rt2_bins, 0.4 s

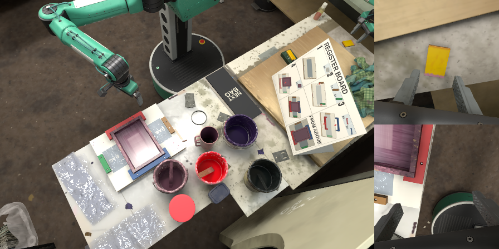R 340 -560 150, 0 1 -100, -94 -34 -1, 110. L 686 630 55, -1 0 -100, -92 40 1, 52. Base. Camera 882 -650 1056, -29 22 -93, 59 81 1

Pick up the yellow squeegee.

0 128 128 128 128 128 128 0 130 128 122 128 128 128 134 128 128 128
